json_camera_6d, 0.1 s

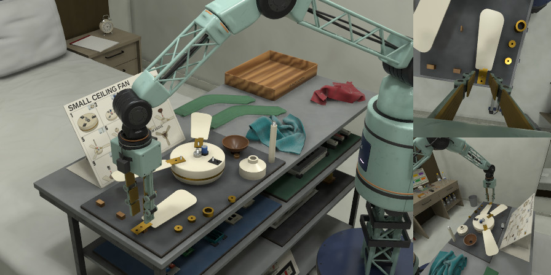R -190 214 1597, 1 86 52, 78 32 -54, 45. Base. Camera 1885, 0 -86 -51
{"arm": {"position": [-0.190, 0.214, 1.597], "rotation": [0.625, -0.410, 0.665, 0.781, 0.316, -0.539], "gripper": 0.045}, "base": [0.000, 0.000, 0.000]}

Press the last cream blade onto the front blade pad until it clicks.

{"arm": {"position": [-0.190, 0.220, 1.598], "rotation": [0.643, -0.392, 0.658, 0.766, 0.327, -0.554], "gripper": 0.045}, "base": [0.000, 0.000, 0.000]}
